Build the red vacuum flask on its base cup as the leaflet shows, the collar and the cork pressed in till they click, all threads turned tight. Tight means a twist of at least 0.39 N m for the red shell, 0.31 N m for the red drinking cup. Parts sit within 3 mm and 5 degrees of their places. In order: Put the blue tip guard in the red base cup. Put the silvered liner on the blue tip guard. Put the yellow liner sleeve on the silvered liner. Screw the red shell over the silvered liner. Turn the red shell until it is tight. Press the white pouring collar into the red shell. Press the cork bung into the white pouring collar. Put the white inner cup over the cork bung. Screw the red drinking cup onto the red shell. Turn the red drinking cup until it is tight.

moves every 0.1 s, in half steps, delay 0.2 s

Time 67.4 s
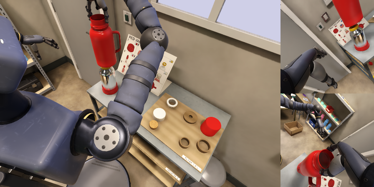C551 R456577426500600500408500538069t515507625i523592628m506589625r490542556l478541551e515567361 L371633433519597517428526435096t515512623i521394624m504394625r487393622l472396602e314633350

hold
hold
hold
hold
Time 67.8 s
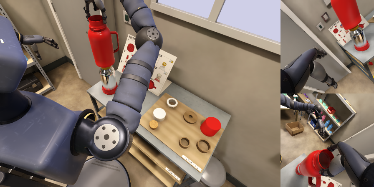C551 R455579428500600500407500536069t515507625i523592628m506589625r490542556l478541551e514567362 L371633433519597517428526435096t515512623i521394624m504394625r487393622l472396602e314633350

hold
R500520500
R501542498500498500500
R501558498500488500500
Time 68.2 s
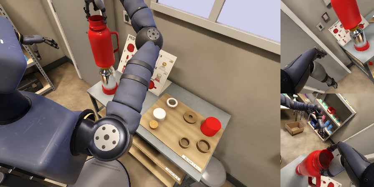C551 R455579427500600500407500537069t515507625i523592628m506589625r490542556l478541551e515568362 L371633433519597517428526435096t515512623i521394624m504394625r487393622l472396602e314633350

R501562498500476500500
R500564500500470500500e500538510
R500564500500466500500e494534511
R500564500500466500500e492536511
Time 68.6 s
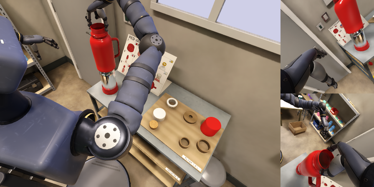C551 R455592427500600500403500525069t515507625i523592628m506589625r490542556l478541551e517577364 L371633433519597517428526435096t515512623i521394624m504394625r487393622l472396602e314633350

R500564500500466500500e485536514
R500562500500466500500e480534513
R500562500500464500500e476530512
R500562500500464500500
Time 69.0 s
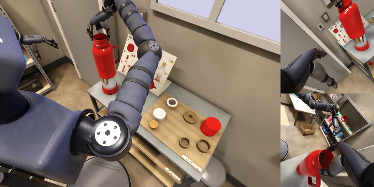C551 R455606428500600500400500500069t515507625i523592628m506589625r490542556l478541551e514584366 L371633433519597517428526435096t515512623i521394624m504394625r487393622l472396602e314633350

R501562498500466500500
R501558498500470500500
R500550500500474500500
R500540500500478500500
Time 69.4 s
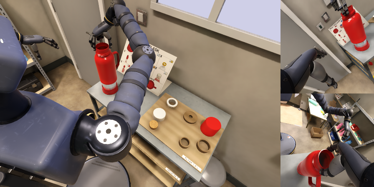C551 R455620428500600500403500474069t515507625i523592628m506589625r490542556l478541551e509591369 L371633433519597517428526435096t515512623i521394624m504394625r487393622l472396602e314633350

R501528498498484499500
R501514498498492499500
hold
hold
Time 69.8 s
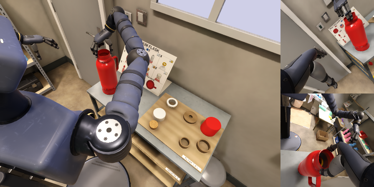C551 R456628428500600499408500461069t515507625i523592628m506589625r490542556l478541551e504593370 L371633433519597517428526435096t515512623i521394624m504394625r487393622l472396602e314633350

R500498500503500500500
R500498500
R500498500500500500500
hold
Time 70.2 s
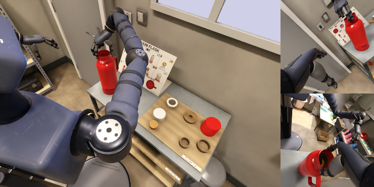C551 R455628428500600500408500460069t515507625i523592628m506589625r490542556l478541551e504594370 L371633433519597517428526435096t515512623i521394624m504394625r487393622l472396602e314633350

hold
hold
R500504497
R500508497
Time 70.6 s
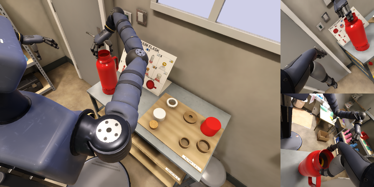C551 R455628428500600500408500460069t515507625i523592628m506589625r490542556l478541551e504593370 L371633433519597517428526435096t515512623i521394624m504394625r487393622l472396602e314633350

R500510497
R500510497
R501512498
R500510500
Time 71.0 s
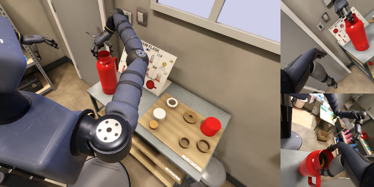C551 R455630427500600500408500460069t515507625i523592628m506589625r490542556l478541551e505595370 L371633433519597517428526435096t515512623i521394624m504394625r487393622l472396602e314633350

R500510500
R500510500
R500510500
R500510500
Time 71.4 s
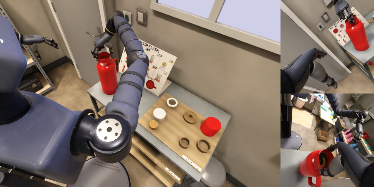C551 R455633427500600500408500460069t515507625i523592628m506589625r490542556l478541551e505596369 L371633433519597517428526435096t515512623i521394624m504394625r487393622l472396602e314633350

R500510500
R500510500t500533494i500492500
R502510501
R502510501
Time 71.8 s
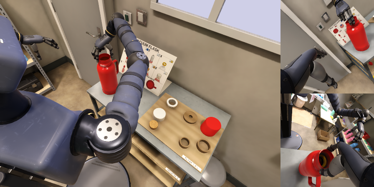C551 R455635428500600500408500460069t515507625i523592628m506589625r490542556l478541551e505598369 L371633433519597517428526435096t515512623i521394624m504394625r487393622l472396602e314633350

R500510500
R500510500
R500510500
hold
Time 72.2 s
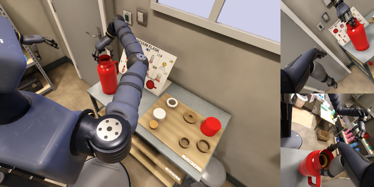C551 R455637428500600500408500460069t515507625i523592627m506590625r490542556l478541551e505599369 L371633433519597517428526435096t515512623i521394624m504394625r487393622l472396602e314633350

hold
R502500501
hold
R502500501501502498500t500531495i499492501m500479497
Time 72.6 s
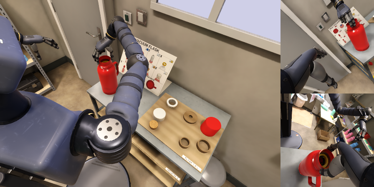C551 R455638428500600500408500460069t515507625i523592627m506590625r490542556l478541551e505600369 L371633433519597517428526435096t515512623i521394624m504394625r487393622l472396602e314633350

R500504500501532498500t500529496i499493501m500480497
R502506501501570498500t500527497i499494501m500479497
R504508498500592500500t500526497
R504510498500598500500t500525497i499495501
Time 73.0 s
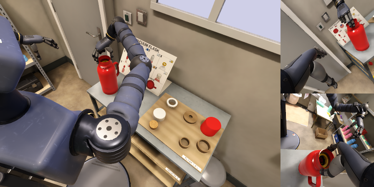C551 R455638428501600501401501483069t514507625i523592627m506590625r490542556l478541551e514602367 L371633433519597517428526435096t515512623i521394624m504394625r487393622l472396602e314633350

R501510498500598500500m500480497
R499510502500598500500t500524498
R499510502498598499500m500480498
R500512500498598499500i499496501m500481498
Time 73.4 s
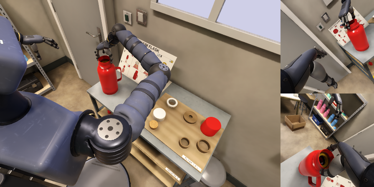C551 R455639427500600500410500544069t514507624i523592628m507590625r490542556l478541551e527604361 L371632433519597517428526435096t515512623i521394624m504394625r487393622l472396602e314633350

R500512500500598500500
R499512502500600500500
R498512503498600499500t502526498i499497500m499483498
R499512504498598499500
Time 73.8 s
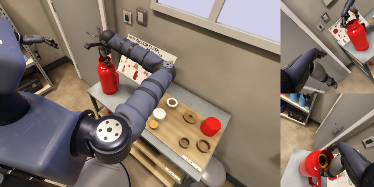C551 R455639427500600500461500592070t513505624i523592628m507589625r490542556l478541551e532599359 L371632432519597517428526435096t515512623i521394624m504394625r487393622l472396602e314633350

R499514504500598500500t504527498
R499512504498600499500
R499512504498600499500
R499514504500598497500
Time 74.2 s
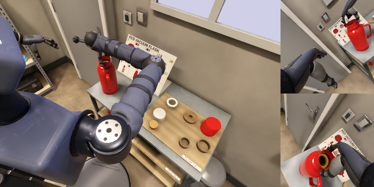C551 R455639427499600501532500595070t513505624i523591628m507589625r490542556l478541551e521597364 L371632432519597517428526435096t515512623i521394624m504394625r487393622l472396602e314633350

R499514504500598497500
R499514504498600499500t505527498
R501514506498582499500
R502512504498544499500
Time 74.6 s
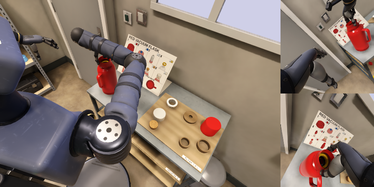C551 R454639427499600501591500542070t513505624i522591628m506589625r490542556l478541551e497598371 L371632432519597518428526435096t515512623i521394624m504394625r487393622l472396602e314633350

hold
hold
hold
R500506503t503515500i500499500m500490500e497488500
